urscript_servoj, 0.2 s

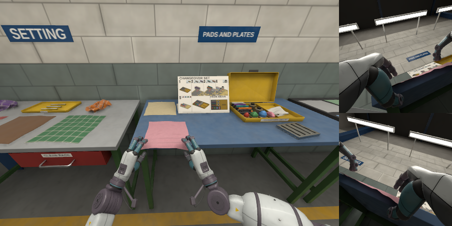R joints 67 52 -71 118 -86 -53 127, 705 -85 848, 91 38 -17, 16 8 98, 62, tips 21 17 153, 30 99 155, 6 100 154. L joints 26 11 -3 119 -45 14 61, 696 136 850, 92 -36 -17, -16 7 -98, 61, tips 21 -17 153, 30 -99 154, 6 -99 154. Torso joints 324. Base. Camera 257 0 1301, 88 0 -48, 0 -100 0
servoj([1.1663, 0.9143, -1.2334, 2.0555, -1.5091, -0.9224, 2.2131]) # right
rq_move(122) # right
set_thumb([0.021, 0.017, 0.153]) # right
set_index([0.030, 0.099, 0.155]) # right
set_middle([0.006, 0.100, 0.154]) # right
servoj([0.4507, 0.1903, -0.0551, 2.0784, -0.7926, 0.2457, 1.0681]) # left
rq_move(124) # left
set_thumb([0.021, -0.017, 0.153]) # left
set_index([0.030, -0.099, 0.154]) # left
set_middle([0.006, -0.099, 0.154]) # left
set_torso([0.324])
set_base([0.000, 0.000, 0.0000])

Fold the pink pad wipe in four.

rq_move(138) # right
set_thumb([0.021, 0.021, 0.153]) # right
set_index([0.030, 0.095, 0.155]) # right
set_middle([0.006, 0.095, 0.154]) # right
rq_move(140) # left
set_thumb([0.021, -0.022, 0.153]) # left
set_index([0.030, -0.094, 0.154]) # left
set_middle([0.006, -0.095, 0.154]) # left
set_base([0.000, 0.000, 0.0001])
